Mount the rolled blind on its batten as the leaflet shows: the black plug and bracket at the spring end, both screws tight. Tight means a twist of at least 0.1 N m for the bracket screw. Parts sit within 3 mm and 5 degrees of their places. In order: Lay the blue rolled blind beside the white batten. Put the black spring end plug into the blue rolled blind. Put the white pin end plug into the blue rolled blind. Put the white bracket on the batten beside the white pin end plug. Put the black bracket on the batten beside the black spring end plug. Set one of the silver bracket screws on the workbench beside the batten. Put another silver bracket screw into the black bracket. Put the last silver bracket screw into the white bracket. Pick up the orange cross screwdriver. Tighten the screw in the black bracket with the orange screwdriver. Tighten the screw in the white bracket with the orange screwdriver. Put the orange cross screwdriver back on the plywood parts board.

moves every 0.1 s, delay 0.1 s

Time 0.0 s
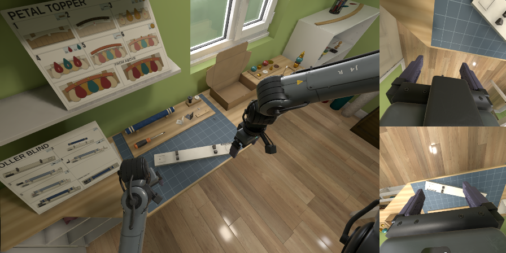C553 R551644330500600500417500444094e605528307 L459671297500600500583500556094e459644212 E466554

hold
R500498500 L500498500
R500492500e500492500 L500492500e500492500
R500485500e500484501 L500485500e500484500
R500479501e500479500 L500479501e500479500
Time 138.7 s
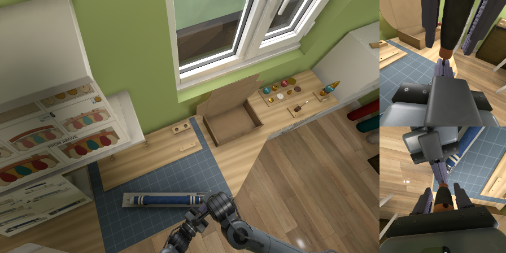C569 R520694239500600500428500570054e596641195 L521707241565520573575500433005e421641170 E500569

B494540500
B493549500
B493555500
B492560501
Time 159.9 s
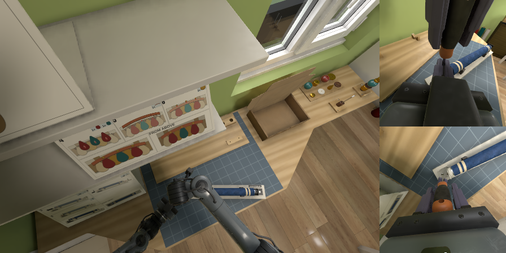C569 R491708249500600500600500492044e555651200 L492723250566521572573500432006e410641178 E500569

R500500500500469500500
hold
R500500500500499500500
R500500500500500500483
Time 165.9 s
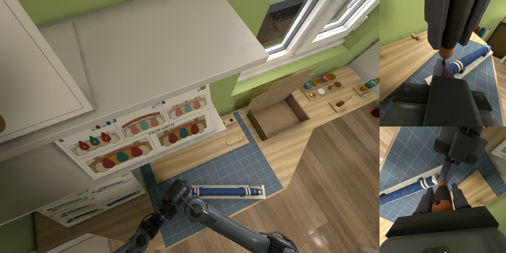C569 R491708249500600500400500501044e568651202 L492723250566520572573501432006e411641178 E500569

R499500500500446500500
R499500500500446500500
R500500500500446500500
R501500500500446500500
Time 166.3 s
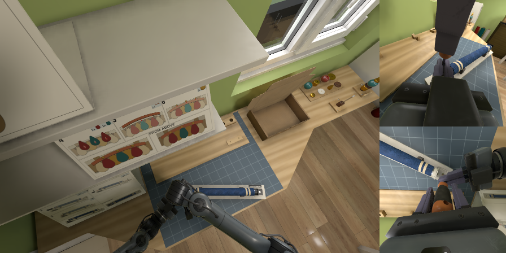C569 R491708249500600500425500434044e567651201 L492723250566520572573501432006e411641178 E500569

R500500500499446500500
R500500500499446500500
R499500500500446500500
R500500500500446500500
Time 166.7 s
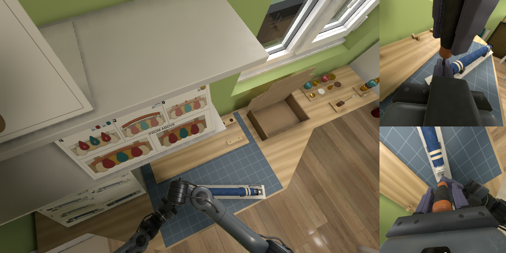C569 R491708249500600500510500400044e563651199 L492723250566520572573501432006e411641178 E500569

R500499500500446500500
R500500500500446500500
R500500501500446500500e483500502
R500500501500446500500
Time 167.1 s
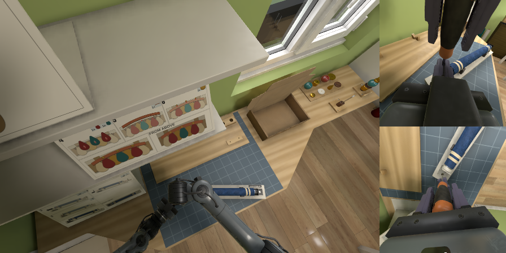C569 R491708249500600500574500433044e560651199 L492723250566520572573501432006e411641178 E500569

R500499500500447500500e488499501
R500500499500450499500e495499500
R500500500500469499500
R500500500500490500500
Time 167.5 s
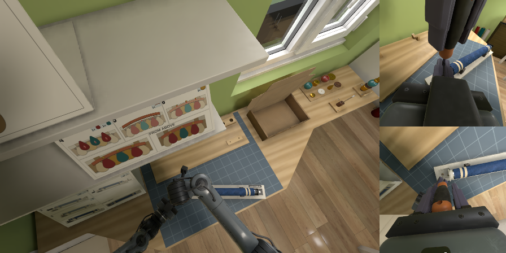C569 R491708249500600500600500507044e555651200 L492723250566520572573501432006e411641178 E500569

R500500500
R500500500500500500483
hold
hold
hold
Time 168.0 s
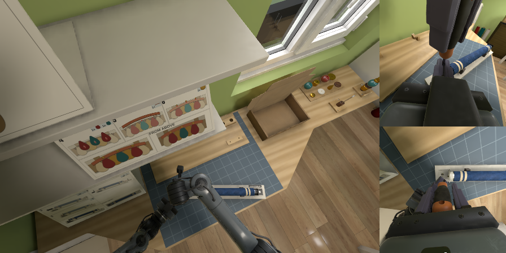C569 R491708249500600500599500517044e554651200 L492723250566520572573501432006e411641178 E500569

hold
hold
R500500500500504500500
R500500500500524500500
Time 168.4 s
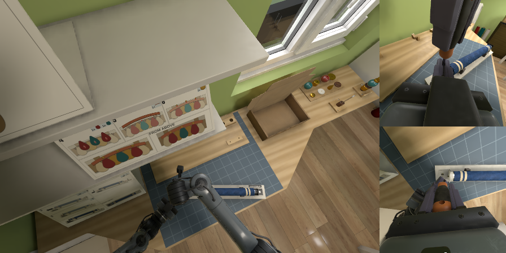C569 R491708249500600500599500514032e555651200 L492723250566520572573501432006e411641178 E500569

R500501500500544500493
R500501500500553500504
R500501500500554500500
R500501500500554500500
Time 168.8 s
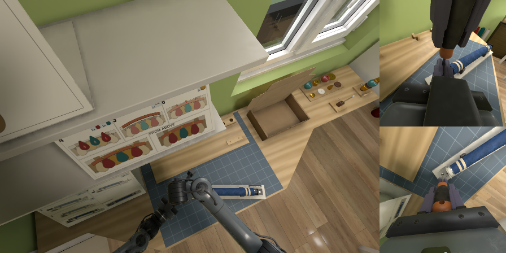C569 R491708249500600500588500452032e559651199 L492723250566520572573500432006e410641178 E500569

R500502500500554500500 L500500500
R500502501500554500500 L500500500500500500500
R500502500500555500500
R501502500500555500500
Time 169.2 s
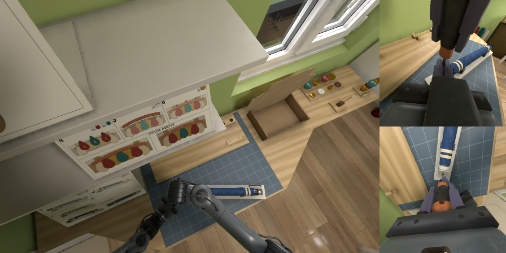C569 R491708249500600500512500401032e564651199 L492723250566520572573500432006e410641178 E500569

R501502500500554500500
R501502500500554500500
R500502500500554500500
R500502500500554499500
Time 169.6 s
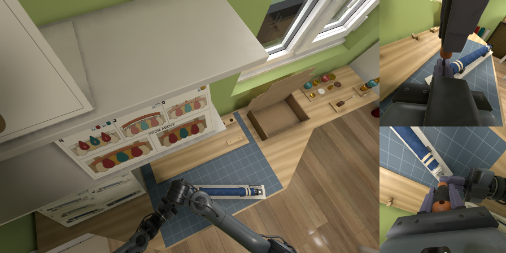C569 R491708249500600500435500424032e568651201 L492723250566520572573500432006e410641178 E500569

R501502500500554500500
R501502500500554500500
R501502500500555500500 L500500500
R500502500500554499500
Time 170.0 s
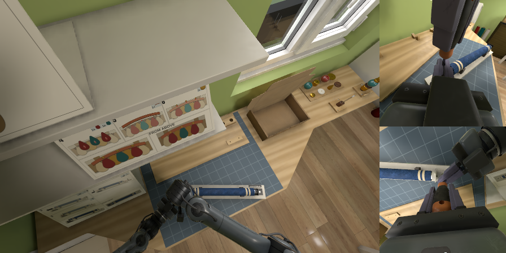C569 R491708249499600500401499488032e568651202 L492723250566520572573500432006e410641178 E500569

R501502500500554499500
R501502500500554500500 L500501500
R501502500500554500500
R500502500500554499500
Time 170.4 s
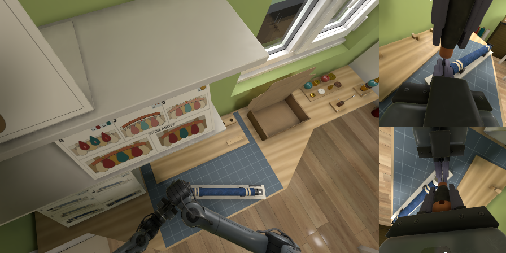C569 R491708249499600500424499565032e568651205 L492723250566520572573500432006e411641178 E500569

R500502500500554499500
R501502500500555500500
R501502500500554500500
R500502500500554500500
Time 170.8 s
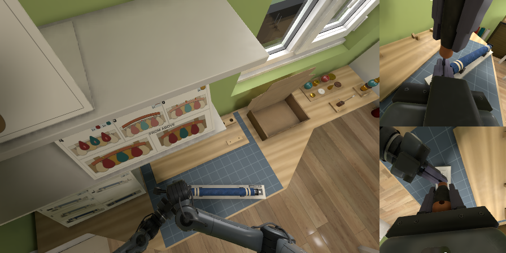C569 R491708249500600500508500600032e565651211 L492724250566520572573500432006e411641178 E500569

R500502500500554500500
R500502500500554500500e494500506
R500502500500551500512e497500502
R500502500500533500500
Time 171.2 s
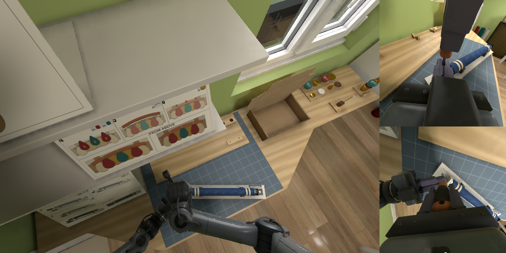C569 R491708249500600500572500569032e563651214 L492724250566520572573500432006e411641178 E500569

R500502500500513500500
R500502500500504500500
hold
hold
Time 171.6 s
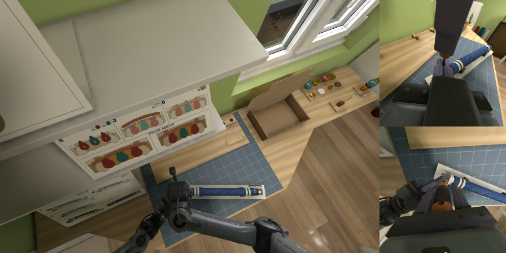C569 R491709249500600500586500551044e562651214 L492723250566520572573500432005e411641178 E500569

hold
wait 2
R500500500500476500500
R500500500500453500500
R501500500500446500500
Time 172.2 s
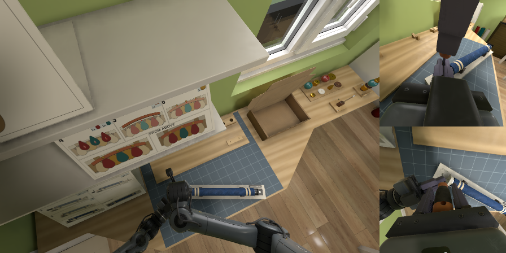C569 R491709249500600500562500578044e564651212 L492723250566520572573500432005e411641178 E500569

R500500501500446500500
R500500500500446500500
R500499500500446500500
R500500500500446500500
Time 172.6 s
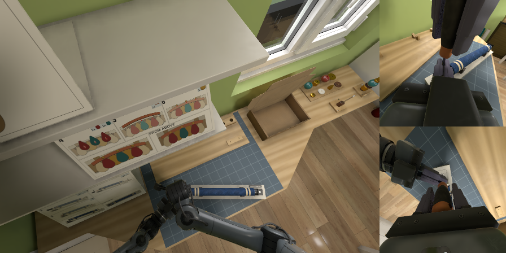C569 R491709249500600500494500600044e566651209 L492723250566520572573500432005e411641178 E500569

R500500500500446501500
R500500499499446501500
R500500500500446500500
R500500501500447500500
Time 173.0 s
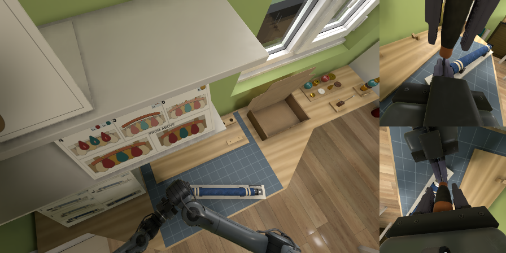C569 R491709249500600500415500553044e568651205 L492723250566520572573500432005e411641178 E500569

R500500501500447500500
R499500500500446500500
R500500499500446500500
R500499500499446500500
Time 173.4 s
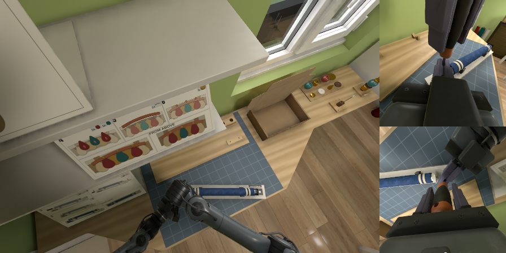C569 R491709249500600501404500474044e569651202 L492723250566520572573500432005e411641178 E500569

R500499500499446500500
R500500500500446500500
R500501500500446500500
R500500500500446500500
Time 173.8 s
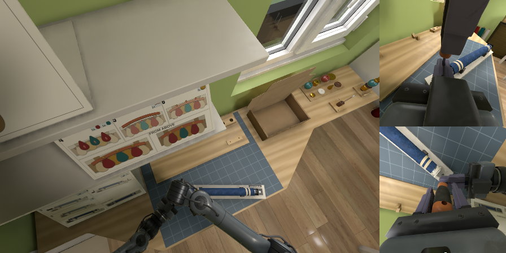C569 R491709249500600500446500416044e567651200 L492723250566520572573500432005e411641178 E500569

R500499500500446500500
R500500500500446500500
R500500500500446500500
R500500500500446500500
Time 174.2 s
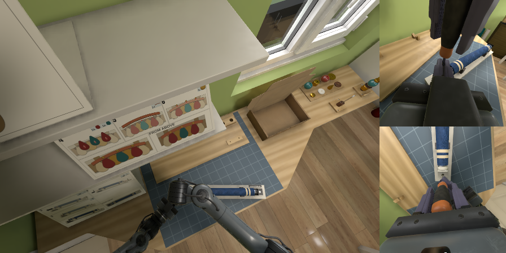C569 R491708249500600501537501407044e563651199 L492723250566520572573500432005e411641178 E500569

R500500500500446499500
R500500500500446499500
R499500500499446500500
R500500500499446500500
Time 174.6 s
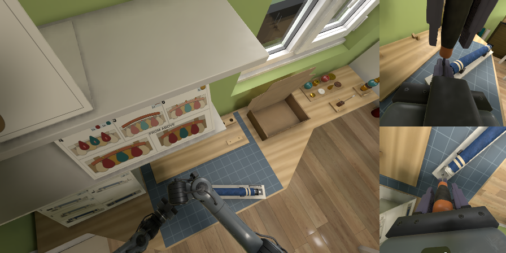C569 R491708249500600501590500456044e559651200 L492723250566520572573500432005e411641178 E500569

R500500500500450500500e492499501
R500500500500470500500
R500500500500490500500
hold
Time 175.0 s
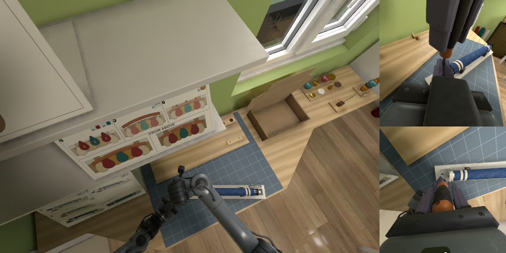C569 R491708249500600500599500513044e555651200 L492724250566520572573500432005e411641178 E500569

R500500500500500500483
hold
hold
hold
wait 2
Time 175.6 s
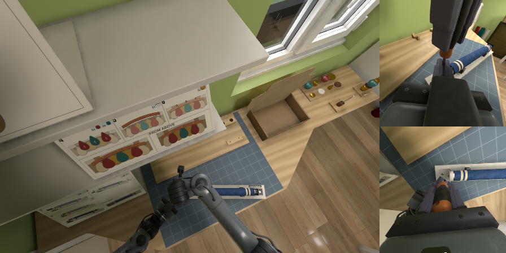C569 R491708249500600500599500513034e555651200 L492724250566520572573500432005e411641178 E500569

R500500500500504500500
R500500500500524500500
R500501501500544500490
R500501501500552500500
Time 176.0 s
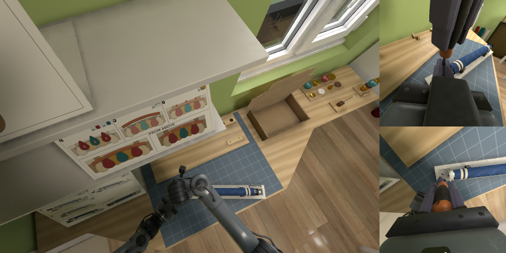C569 R491709249500600500599500488034e557651200 L492724250566520572573500432006e411641178 E500569

R500501500500554499500 L500500499
R501501500500554500500
R501501500500555500500
R501501500500555500500
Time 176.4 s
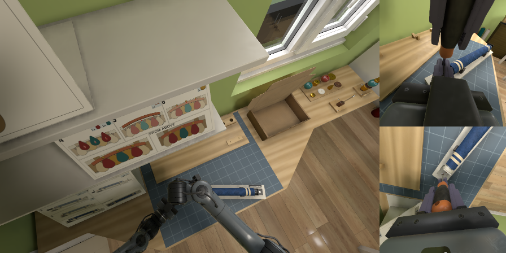C569 R491709249500600500566500425034e562651199 L492724250566520572573500432006e411641178 E500569

R501501500500554499500 L499500499
R501501500500554499500
R501501500500554500500
R501501500500554500500
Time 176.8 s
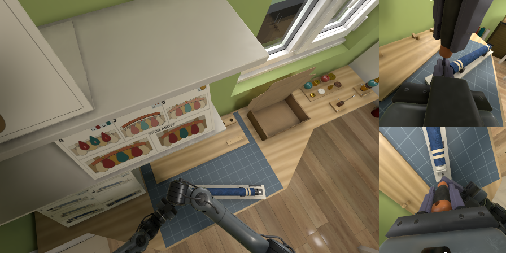C569 R491709249500600500478500403034e567651200 L492724250566520572573500432006e411641178 E500569

R501502500500554499500
R501502500500554499500
R501502500500554500500 L500500500
R501502500500554500500
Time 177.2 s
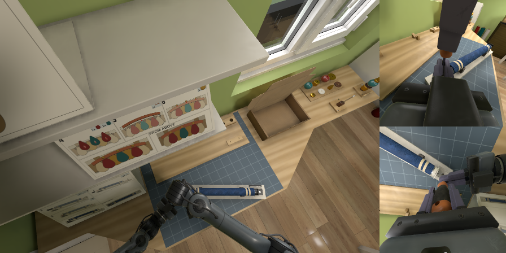C569 R490709249500600500418500442034e568651201 L492724250566520572573500432006e411641178 E500569

R501502500500554500500
R501502500500555500500 L500500500
R500502500500555500500
R500502500500554500500 L500500500
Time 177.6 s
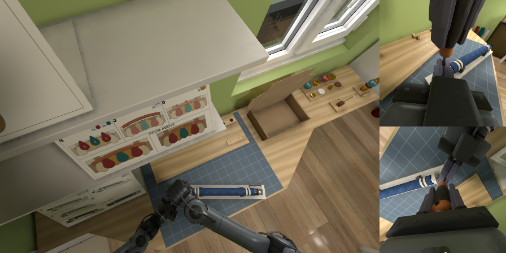C569 R491709249499600500403499523034e569651204 L492724250566520572573500432006e410641178 E500569

R500502500500554500500
R500502500500554500500 L499500499
R500502500500554500500
R500502500500554500500
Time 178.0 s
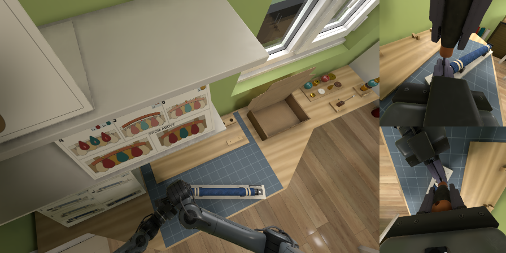C569 R491709249500600500461499592034e566651209 L492724250566520572573500432006e410641177 E500569

R500502500500554500500
R500502500500554500500
R500502500500554500500
R500502501500554500500e495500503 L500500500
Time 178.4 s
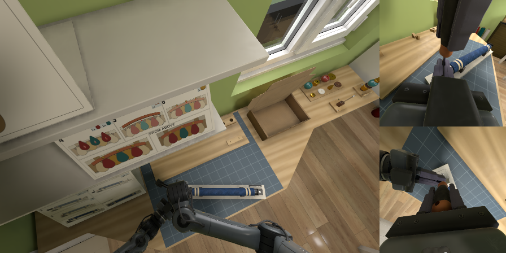C569 R491709249500600500542500591034e563651214 L491724249566520572573500432006e410641177 E500569

R500502501500550500510
R500502500500533500500e497500500
R500502500500514499500
hold
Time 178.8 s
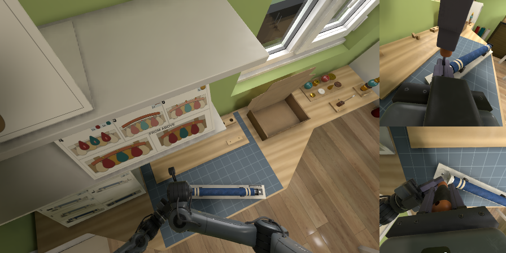C569 R491709249500600500587500550037e562651214 L491724249566520572573500432006e410641177 E500569

hold
hold
hold
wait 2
R499499500500478500500
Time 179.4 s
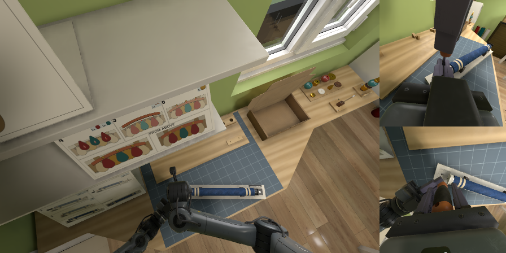C569 R491709249500600500587500549044e562651214 L491724249566520572573500432005e410641177 E500569

R499499500500456500500
R501500500500448500500
R501501500500447501500
R500500500500448501500
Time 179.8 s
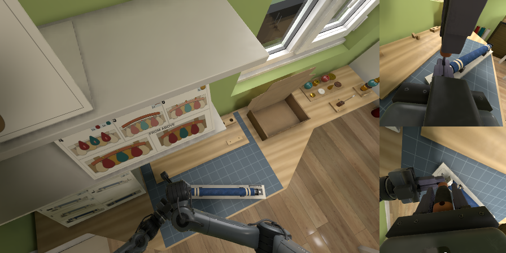C569 R491709249501600500540500592044e565651210 L491724249566520572573500432005e410641177 E500569

R500500500500448500500
R500500501500448500500
R500500500500448500500
R500500500500448500500
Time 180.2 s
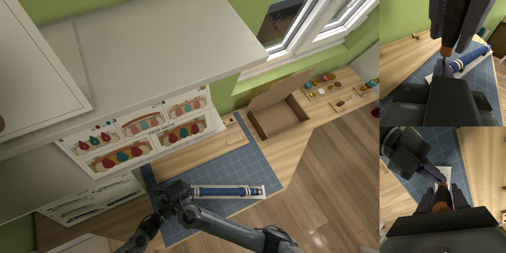C569 R491709249500600500462500592044e568651207 L491724249566520572573500432005e410641177 E500569

R500500500500448500500
R500500500499448500500
R500500500499448500500
R500499500500449501500
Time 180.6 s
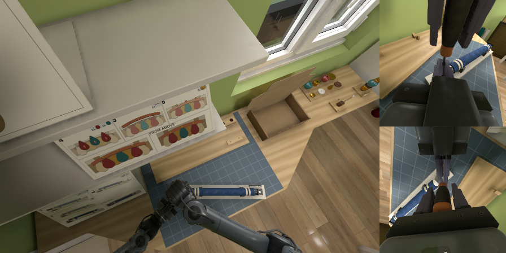C569 R491709249501600500407500536044e568651203 L491724249566520572573500432005e410641177 E500569

R500500499500448501500
R500500500500448500500
R499500501500448499500
R500500500500448500500
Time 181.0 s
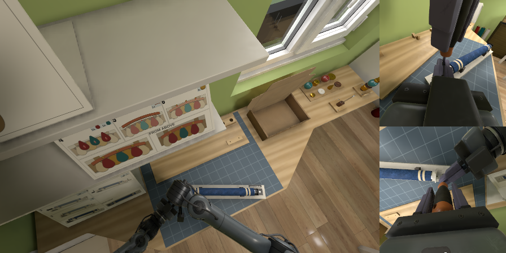C569 R491709249500600501406500467044e568651201 L491724249566520572573500432005e410641177 E500569

R500500499499448500500
R500500500500448500500
R500500501500448500500
R500500500500448499500
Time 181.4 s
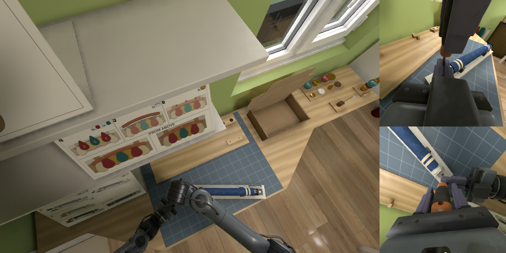C569 R491709249500600500459500409044e566651200 L491724249566520572573500432005e410641177 E500569

R500500499500448500500
R500500500500448500500
R500500500500448500500
R500499501500449500500
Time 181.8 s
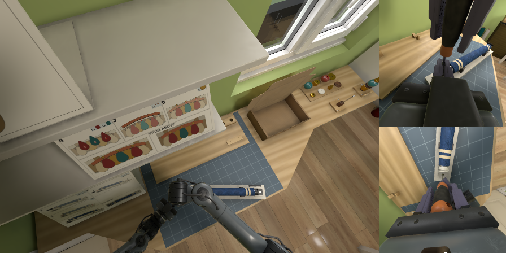C569 R491709249500600501547501412044e562651200 L491724249566520572573500432005e410641177 E500569

R500500500499449499500
R499500500500448499500
R499500500500451500500
R501500500500470500500
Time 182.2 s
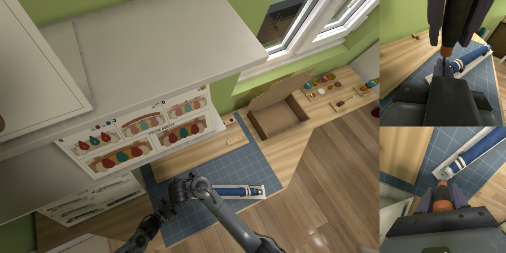C569 R490709249500600501593500463044e557651200 L491724249566520572573500432005e410641177 E500569

hold
hold
R500500500499501500486
hold
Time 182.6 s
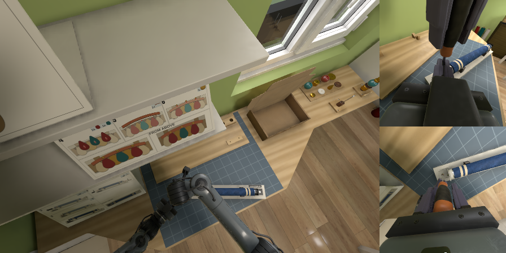C569 R491709249500600501599500488044e556651201 L491724249566520572573500432005e410641177 E500569

R500500500500500500500
hold
hold
hold
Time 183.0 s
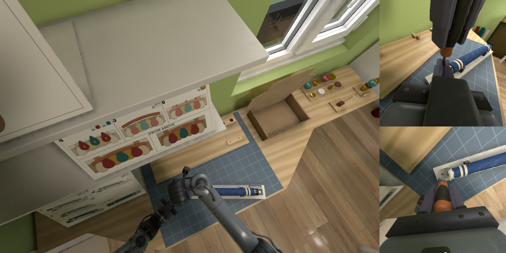C569 R491709249500600500599500488033e555651200 L491724249566520572573500432005e410641177 E500569

R500500500500504500500
R500500500500523500496
R500501500500543500500
R500501500500552500500
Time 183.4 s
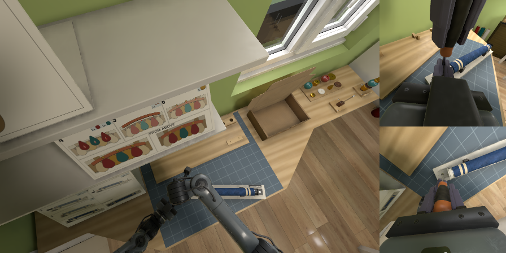C569 R491709249500600500593500464033e558651200 L491724249566520572573500432006e410641177 E500569

R500502500500554500500
R500502500500554500500
R500502500500554500500
R500502500500553500500
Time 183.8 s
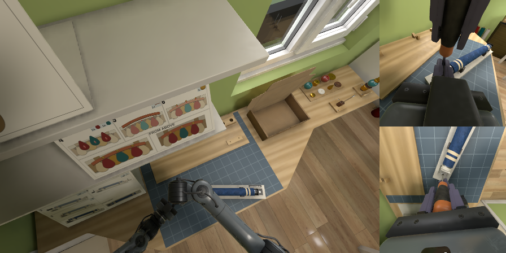C569 R491709249500600500537500407033e563651199 L491724249566520572573500432006e410641177 E500569

R500502500500553500500
R501502500500554500500
R501502500500554500500
R501502500500554500500
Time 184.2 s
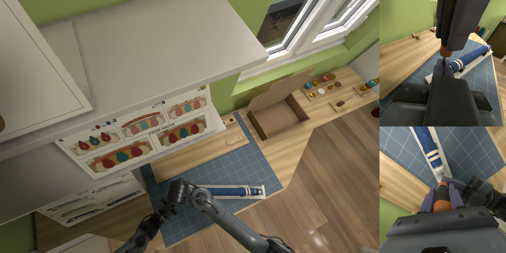C569 R491709249500600500466500406033e566651200 L491724249566520572573500432006e410641177 E500569

R500502500500554499500 L500500500
R500502500500554499500
R501502500500554500500
R501502499500554500500
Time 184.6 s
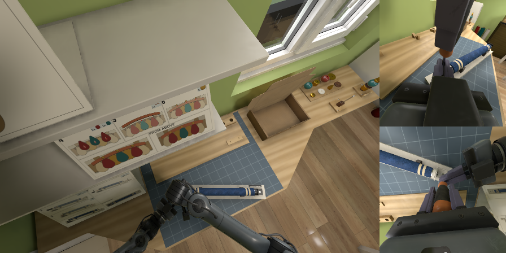C569 R491709249500600500404500471031e568651202 L491724249566520572574500432006e410641177 E500569

R500502500500554500500
R500502500500554500500
R501502500500554500500
R501502500500555499500
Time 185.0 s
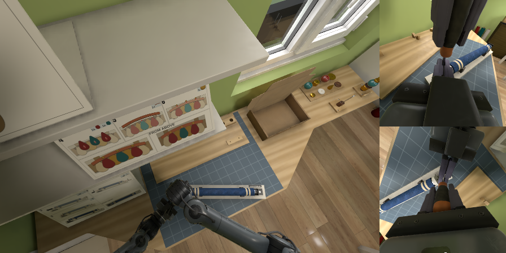C569 R491709249500600500409500541031e568651204 L491724249566520572574500432006e410641177 E500569

R500502500500556499500 L500501499
R500502500500556500500
R501502500500557500500
R501502500500557500500
